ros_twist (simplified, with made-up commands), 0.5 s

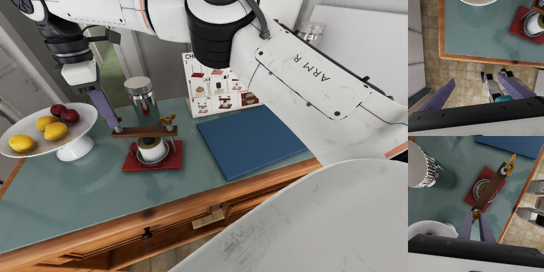R 556 17 183, 0 0 -100, -100 5 0, 19. L 346 272 229, 0 0 -100, 0 -100 0, 128. Base. Head -31 46. Camera 139 -41 456, 59 -36 -72, -52 -86 0

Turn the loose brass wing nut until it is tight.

right_twist: {linear: {x: 0.000, y: 0.000, z: 0.001}, angular: {x: 0.01, y: 0.00, z: -0.85}}
right_gripper: {position: 0.056}
left_twist: {linear: {x: 0.000, y: 0.000, z: 0.000}, angular: {x: 0.00, y: 0.00, z: 0.00}}
left_gripper: {position: 0.128}
cmd_vel: {linear: {x: 0.000, y: 0.000}, angular: {z: 0.000}}
head: {pan: 0.00, tilt: 0.00}
